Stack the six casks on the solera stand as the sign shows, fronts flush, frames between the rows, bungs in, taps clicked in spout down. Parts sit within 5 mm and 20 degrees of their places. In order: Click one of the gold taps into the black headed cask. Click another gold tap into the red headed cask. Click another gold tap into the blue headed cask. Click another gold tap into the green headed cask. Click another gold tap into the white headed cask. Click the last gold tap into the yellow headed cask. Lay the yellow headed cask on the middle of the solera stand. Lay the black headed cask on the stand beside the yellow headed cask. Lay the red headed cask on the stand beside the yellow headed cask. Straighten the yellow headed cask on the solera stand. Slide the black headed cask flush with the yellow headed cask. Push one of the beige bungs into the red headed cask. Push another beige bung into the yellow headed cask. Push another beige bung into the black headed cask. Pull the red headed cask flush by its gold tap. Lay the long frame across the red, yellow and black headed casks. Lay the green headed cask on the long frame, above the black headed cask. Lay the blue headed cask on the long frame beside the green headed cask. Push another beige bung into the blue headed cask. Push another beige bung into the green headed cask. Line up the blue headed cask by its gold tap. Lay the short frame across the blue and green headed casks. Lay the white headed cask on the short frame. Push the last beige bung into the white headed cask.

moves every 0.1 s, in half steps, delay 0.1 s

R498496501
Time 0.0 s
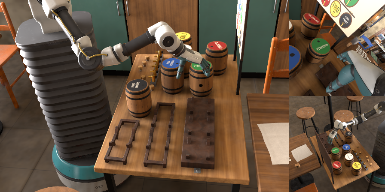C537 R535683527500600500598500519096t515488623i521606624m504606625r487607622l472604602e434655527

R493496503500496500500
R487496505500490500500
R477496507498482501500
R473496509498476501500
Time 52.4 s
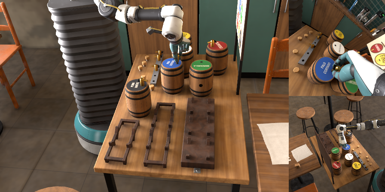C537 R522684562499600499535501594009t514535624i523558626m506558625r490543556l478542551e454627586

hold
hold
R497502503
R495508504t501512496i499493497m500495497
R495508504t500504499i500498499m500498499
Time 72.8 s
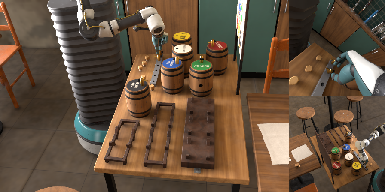C537 R500707626500600500515500599027t515526624i523567625m506568625r490540566l479540560e421656598

hold
R503498501
hold
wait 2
R500514506500496500500
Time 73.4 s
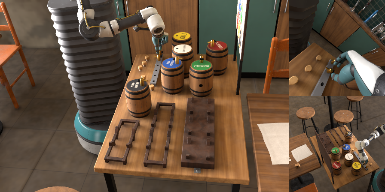C537 R501707626500600500515500599027t515526624i523567625m506568625r490540566l479540560e421656599

R501532508501492502500
R500552506
R502556504
R501546502
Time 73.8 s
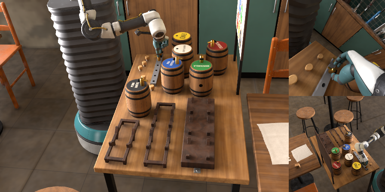C537 R501715626499600500511500599027t515526624i523567625m506568625r490540566l479540560e423660605

R501526502
R498510501
hold
hold
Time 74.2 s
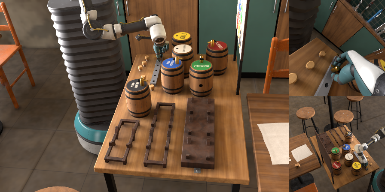C537 R501719626500600500511500599026t515526624i523567625m506567625r490540566l479540560e424661607

Rt500505500i500497500m500495500
hold
Ri500497500m500495500
R501498502t500504500i500497500m500495500
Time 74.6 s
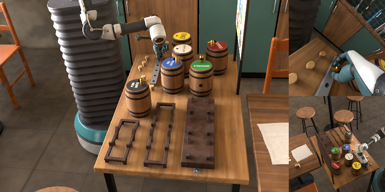C537 R501719626499600500511500599019t515530624i523565625m506563625r490540566l479540560e424661607

Ri500497500m500495500
Rt500504500i500497500m500495500
Rt500498500i500496500m500495500
Rm500495500
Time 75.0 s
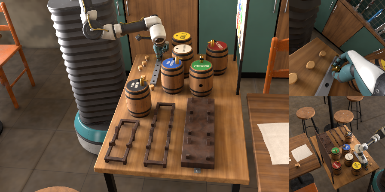C537 R501719626499600500511500599013t515532625i523561625m506558626r490540566l479540560e424661607

Ri500496501m500500499
Ri500496501
Ri500495500m500502500
Rt500502500
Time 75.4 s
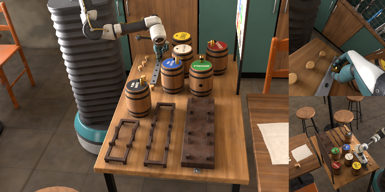C537 R501719626499600500511500599013t515529625i524557626m506557625r490540566l479540560e424661607

Rt500508498i499496498m500497499r500500499l500500499
Rt501513497i499495498m500495498r500500497l500500497
Rt501514496i499494497m500494497
Ri499492497r500500497
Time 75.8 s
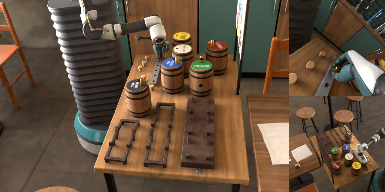C537 R501719626499600500511500599010t515532624i524557626m506555625r490540564l479540558e424661607

Rt502512497r500500497l501501498
Rl501501498
Rr500500497l501501498
Rr500500497l500500498
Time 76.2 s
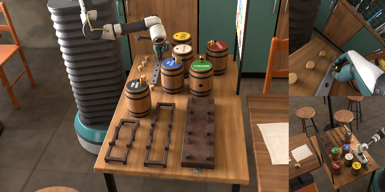C537 R501719626499600500511500599009t515532624i525557626m506555624r490540561l479541555e424661607

R499484503
R499460503r500501497l500500498
R500436494
R501420482499498498500
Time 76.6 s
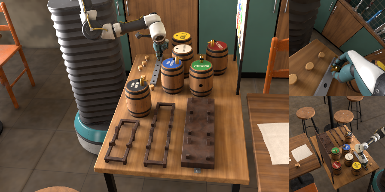C537 R501715626500600500511500599009t515532624i525557626m506555624r490541558l479541553e423660605

R510412468499500498500t503511497i497491497r499501499l500501499
R525408455t503513496m500495498l500501499
R540406446498504501500t503515495i497489496r499501499
R550410444499506503500t503517495m499494498r500501499
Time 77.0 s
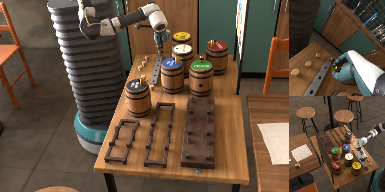C537 R504698619501600500511500599009t516532624i524557626m506555624r490542557l478542552e424652594

R556414442499508503500r500502499
R558416441501508502500
R557422439500508500500i497488495
R558428437500508500500
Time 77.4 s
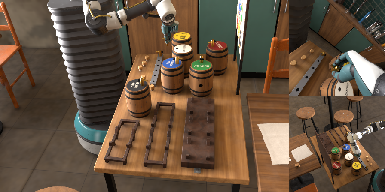C537 R516681606499600500517501599008t516533624i524557626m505553624r490543556l478542551e437641587

R550446444500508500500
R539464458502506499500
R522492476499504498500t502514495i498489496m501497498
R509520490499502498500t501511496i498490496m501499499
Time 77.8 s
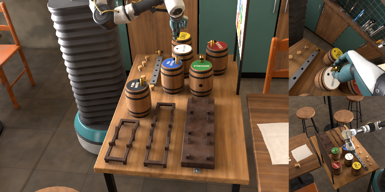C537 R525674597500600501521500598008t516533624i524557626m505553624r490543556l478542551e446637588

R500530500
R497520503i498490497
hold
hold
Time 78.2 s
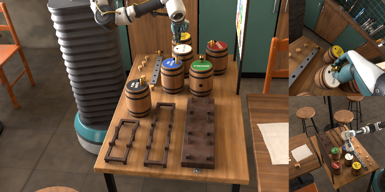C537 R525678597500600500522500598008t516532624i524557626m506554624r490543556l478542551e446639589

hold
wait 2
R496496502
hold
hold
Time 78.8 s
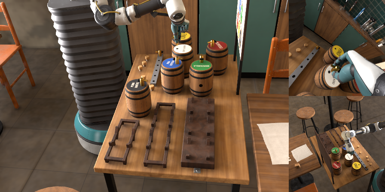C537 R525678597500600500522500598008t516533624i524557626m506554624r490543556l478542551e446639589

hold
R496506502499500503500
R496516500
R496518500
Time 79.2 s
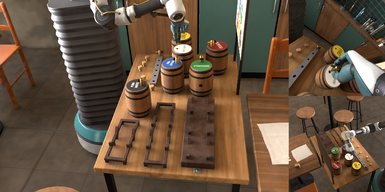C537 R524680597499600500522500598008t516533624i524557626m506554624r490543556l478542551e446639590

R497512499
R499508503
R502506504
R502504506
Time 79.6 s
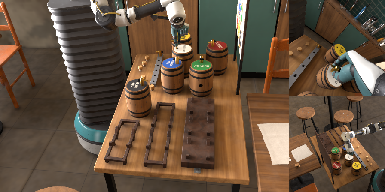C537 R524682596499600500522500598008t516533624i524557626m506554624r490543556l478542551e446640590

R502504506
R500504504
R499504503
R498502501
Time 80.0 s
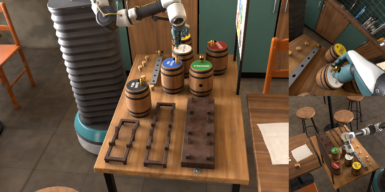C537 R525684597499600500522501598008t516533624i524557626m506554624r490543556l478542551e447641592

hold
hold
hold
R496502502
R496510502t502508498i498492497
